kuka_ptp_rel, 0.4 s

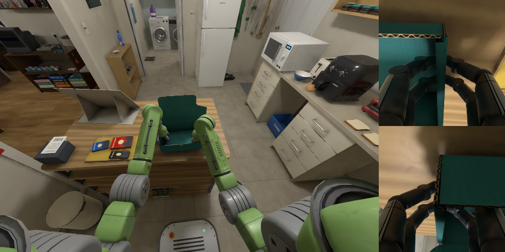R joints -12 -18 71 60 31 -111 -47, 567 -114 908, 38 -1 -93, -6 100 -4, 4, tips 19 -10 144, 18 10 143, -18 8 144, -18 -12 145. L joints -10 -1 72 38 45 -129 -34, 571 117 915, 11 0 -99, 0 100 0, 4, tips 18 9 146, 18 -11 145, -18 -10 146, -18 9 145. Torso joints 705. Base. Head -6 48. Camera 112 -7 1550, 66 -7 -75, -10 -99 0

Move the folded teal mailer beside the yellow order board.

R: PTP_REL {A1 -0.06, A2 0.10, A3 -1.72, A4 -0.06, A5 -1.21, A6 2.33, A7 -0.98}
R: GRIP(0.0)
L: PTP_REL {A1 0.08, A2 -0.18, A3 -1.82, A4 0.68, A5 -1.32, A6 2.17, A7 -1.41}
L: GRIP(0.0)
